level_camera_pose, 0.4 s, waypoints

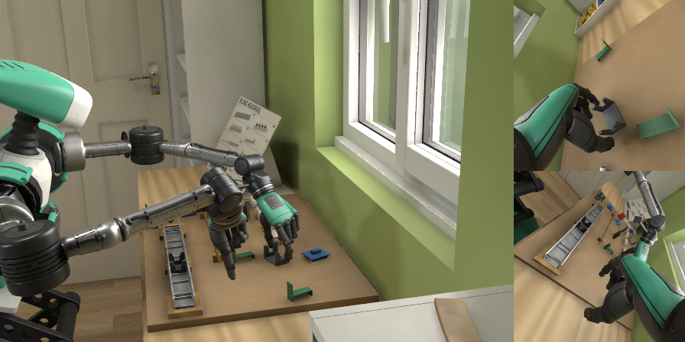R -78 545 1140, 16 99 3, -18 0 98, 44, tips 15 6 125, 15 87 125, 6 44 74, -10 40 66, -21 39 60. L 33 639 1409, 12 99 7, -54 1 84, 44, tips 15 -6 125, 15 -87 125, 6 -43 74, -10 -40 66, -21 -39 60. Base. Camera 686, -1 30 96, 100 4 0
R481636535516599503482500598044t500500500i500500500m500500500r500500500l500500500 L508660602512599507446501584044t500500500i500500500m500500500r500500500l500500500 B500500500

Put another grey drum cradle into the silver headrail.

L508660602512599507446501584034t500494500i500509500m500500499r500500499
